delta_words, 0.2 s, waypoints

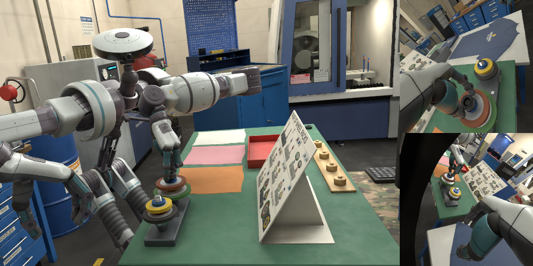R -328 320 581, 0 100 -1, 80 1 60, 58, tips 21 18 154, 30 97 155, 6 97 155. L -143 402 981, 0 100 0, -53 0 85, 7, tips -2 -37 153, 44 -74 155, 9 -55 88. Base. Camera 546, -3 28 96, 99 11 0

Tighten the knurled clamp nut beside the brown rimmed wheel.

R right 1 tipaway 0 close 1t500500500i500500500m500500500 L right 0 tipaway 0 open 11t509508500i492491500m500500500 B500500500
